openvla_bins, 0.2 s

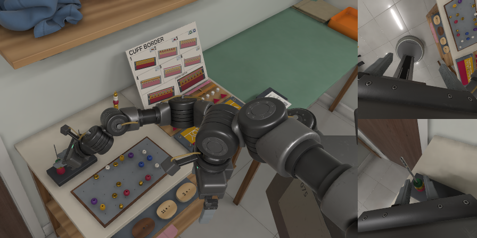R -418 145 1126, -78 37 50, 9 -72 69, 30. L 47 162 702, -12 68 73, -9 -74 67, 110. Base. Camera 1060, 12 -68 -73

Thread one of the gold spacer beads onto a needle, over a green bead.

146 125 123 128 128 128 69 128 128 128 128 128 128 255 128 128 128
